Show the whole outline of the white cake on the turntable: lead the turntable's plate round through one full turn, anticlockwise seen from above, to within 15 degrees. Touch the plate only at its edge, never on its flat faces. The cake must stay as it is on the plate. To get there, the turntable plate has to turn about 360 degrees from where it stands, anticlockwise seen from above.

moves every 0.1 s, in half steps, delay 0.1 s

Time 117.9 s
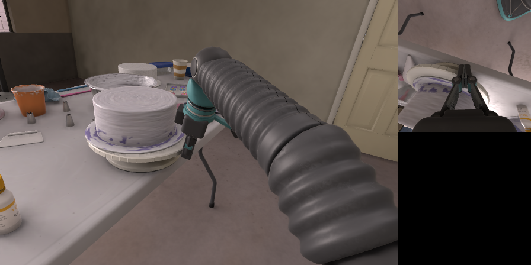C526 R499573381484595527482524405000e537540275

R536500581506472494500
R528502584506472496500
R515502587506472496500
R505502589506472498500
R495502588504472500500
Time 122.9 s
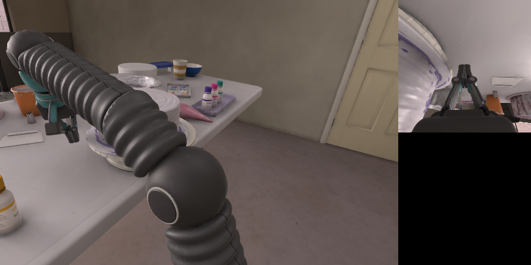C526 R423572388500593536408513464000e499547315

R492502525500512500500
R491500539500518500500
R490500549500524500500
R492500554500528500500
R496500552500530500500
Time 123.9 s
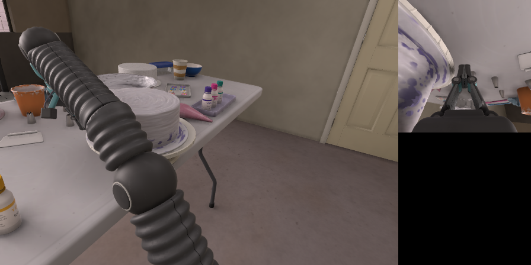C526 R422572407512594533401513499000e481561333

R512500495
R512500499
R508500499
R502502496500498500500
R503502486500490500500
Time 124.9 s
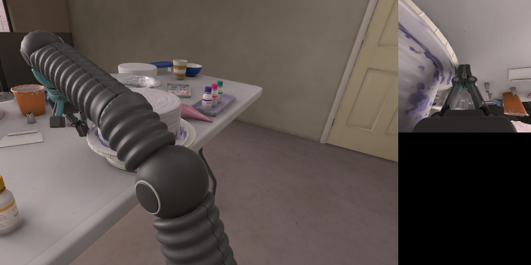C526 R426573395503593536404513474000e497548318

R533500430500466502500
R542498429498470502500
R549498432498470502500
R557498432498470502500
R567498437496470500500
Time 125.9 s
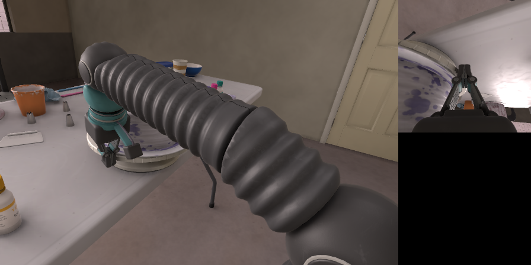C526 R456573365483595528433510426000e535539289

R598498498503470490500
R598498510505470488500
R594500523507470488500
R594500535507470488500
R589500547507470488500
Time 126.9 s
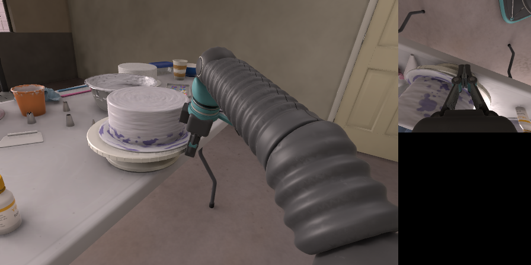C526 R502573386484595527489526404000e535540279

R521500566506478494500
R510500549504484498500
R506500527
R505500510502496500500
R512500499
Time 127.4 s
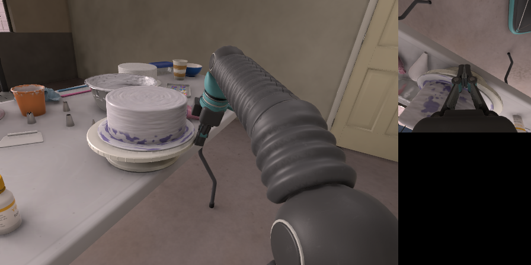C526 R506573397482595527501528404000e532539288

R520500496500500498500
R525500494
R524500496
R520500496498500500500
R512500497
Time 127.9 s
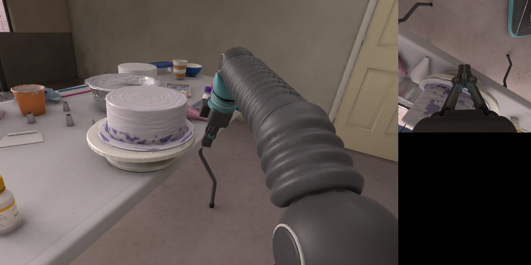C526 R511573396483595527502528404000e532539287

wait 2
R500500500
hold
R502498500500500500540
R506494496500500500540
R511488493500500500540
R523468482500500500540
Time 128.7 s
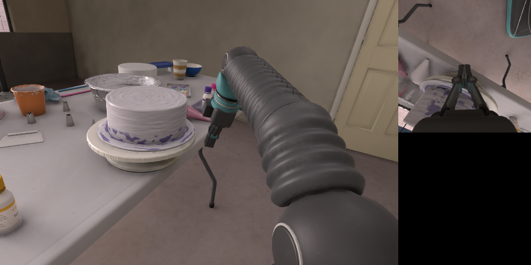C526 R513572395483595527502527404000e532539286

R536450473500500500540
R541438465500500500540
R537436465500500500540
R527438468500500500540
R516444473500500498535
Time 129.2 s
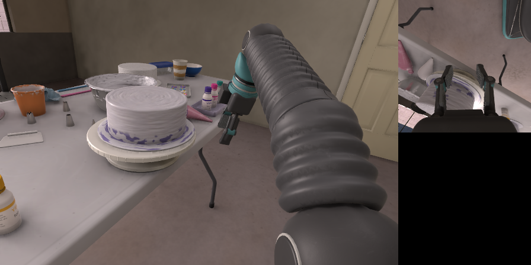C526 R522559388483595527502528404061e531539283

R509462483
R505480492
R500492498
hold
hold
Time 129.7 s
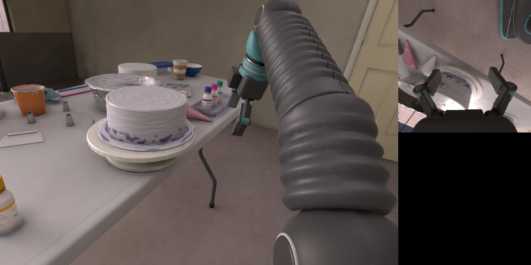C526 R524550384483595527502528404096e531539283

hold
hold
hold
hold
hold
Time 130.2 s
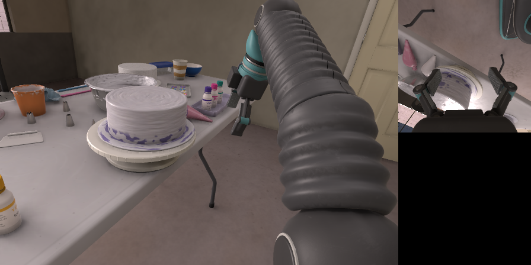C526 R524550384483595527502528404096e531539283

hold
hold
hold
hold
hold
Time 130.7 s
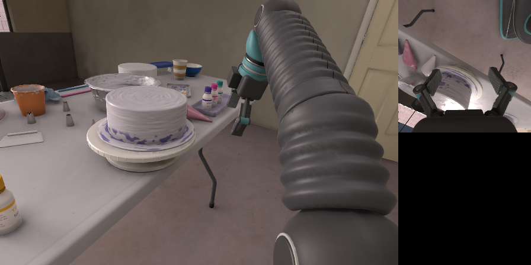C526 R524550384483595527502528404096e531539283

done
